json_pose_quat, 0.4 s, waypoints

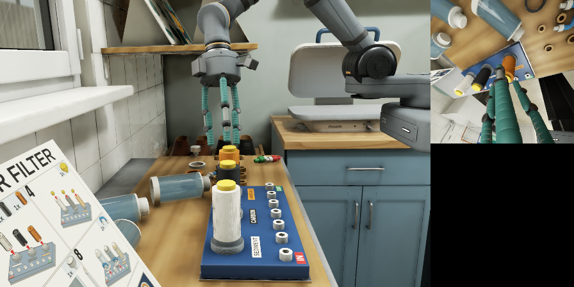R 584 142 1020, -7 37 -93, 19 -91 -37, 55. Base. Camera 545 945 1207, 7 -97 -24, -100 -7 -3
{"arm": {"position": [0.584, 0.142, 1.020], "rotation": [0.190, -0.977, -0.099, 0.015], "gripper": 0.055}, "base": [0.000, 0.000, 0.000]}

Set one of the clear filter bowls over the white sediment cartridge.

{"arm": {"position": [0.677, 0.089, 0.976], "rotation": [0.177, -0.970, -0.168, -0.016], "gripper": 0.106}}
